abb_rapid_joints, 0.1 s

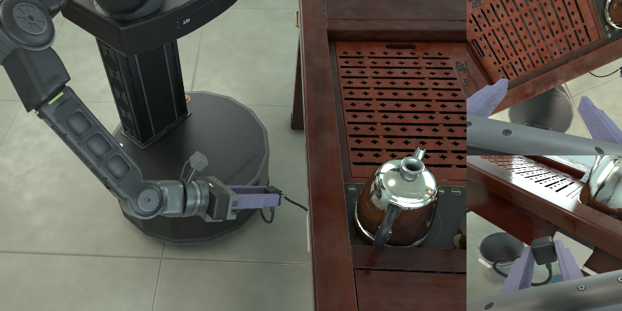R joints 62 69 31 81 27 47 17, 569 -254 726, 45 80 -41, 86 -26 44, 33. L joints -43 29 -30 82 -5 77 17, 526 90 1060, 0 0 -100, 0 -100 0, 110. Torso joints 539. Camera 914 -696 1507, -46 46 -76, 74 67 -3
T_ROB_R: MoveAbsJ [61.7,68.8,31.0,81.4,27.0,46.8,16.7], vmax, fine, tool0;
T_ROB_R: g_MoveTo 33.2;
T_ROB_L: MoveAbsJ [-42.8,29.2,-30.0,82.4,-5.3,77.3,16.8], vmax, fine, tool0;
T_ROB_L: g_MoveTo 110.0;
Set_torso [538.8];

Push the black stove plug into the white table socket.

T_ROB_R: MoveAbsJ [64.4,72.1,32.1,81.2,31.3,45.0,18.2], vmax, fine, tool0;
T_ROB_R: g_MoveTo 20.9;
